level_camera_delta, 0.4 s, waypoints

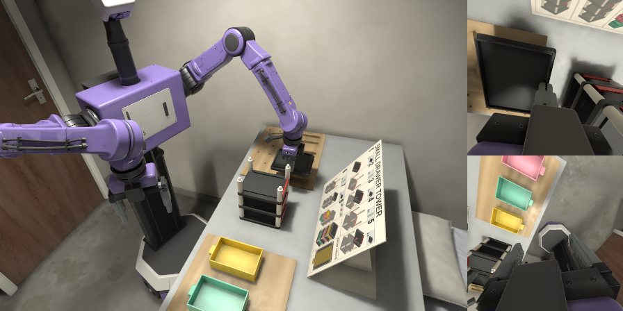R -244 493 432, 0 100 0, -97 0 -24, 94. L 174 708 808, 0 100 0, -37 0 -93, 2. Base. Camera 821, -4 62 79, 100 7 0

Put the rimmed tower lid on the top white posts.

R500500500 L441360411501500499498 B500500500
